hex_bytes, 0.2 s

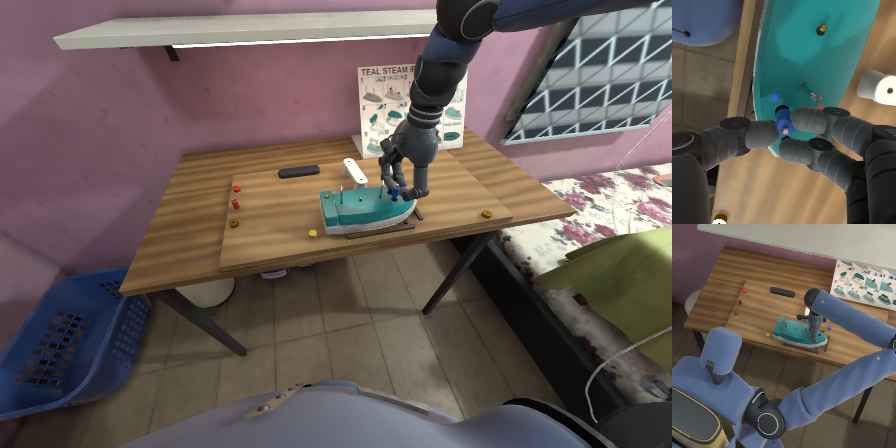R 156 366 441, -5 100 4, -39 -6 92, 4, tips 0 -16 159, 15 15 161, -15 6 158. Base. Head 3 48. Camera 478, 0 74 67, 100 0 0

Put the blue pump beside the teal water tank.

7F07F28687F17E07FEFFF8007FE8128007EE7F2800800800800800800800800
